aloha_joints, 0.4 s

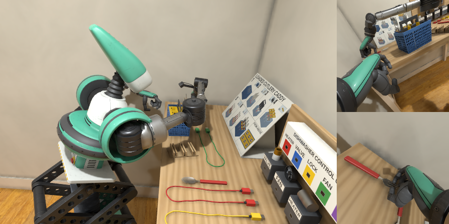R joints 117 -1 -91 52 99 -57 -4, 655 155 7, 0 0 -100, 54 84 0, 5, tips 17 32 106, 18 61 107, 6 44 68, -9 40 60, -21 40 54. L joints 4 43 32 140 95 -74 -8, 413 202 6, 7 -48 -87, -74 57 -37, 19, tips 16 -23 107, 17 -71 108, 6 -43 74, -10 -41 66, -21 -40 59. Torso joints 100. Base. Camera -147 -862 583, 48 77 -43, 87 -50 7
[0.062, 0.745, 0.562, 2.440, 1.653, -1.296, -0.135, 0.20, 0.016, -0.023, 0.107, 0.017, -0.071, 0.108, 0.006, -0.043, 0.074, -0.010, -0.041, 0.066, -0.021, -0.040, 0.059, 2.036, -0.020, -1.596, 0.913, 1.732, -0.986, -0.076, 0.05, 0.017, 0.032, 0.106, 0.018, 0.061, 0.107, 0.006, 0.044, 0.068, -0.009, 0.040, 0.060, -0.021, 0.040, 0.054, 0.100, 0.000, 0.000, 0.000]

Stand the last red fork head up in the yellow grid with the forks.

[0.062, 0.745, 0.561, 2.439, 1.652, -1.295, -0.136, 0.21, 0.016, -0.023, 0.106, 0.017, -0.071, 0.108, 0.006, -0.043, 0.074, -0.010, -0.041, 0.065, -0.021, -0.040, 0.059, 2.088, -0.043, -1.541, 0.859, 1.750, -1.065, -0.096, 0.00, 0.019, 0.043, 0.102, 0.020, 0.051, 0.102, 0.006, 0.044, 0.065, -0.009, 0.041, 0.057, -0.021, 0.041, 0.052, 0.100, 0.000, 0.000, 0.000]
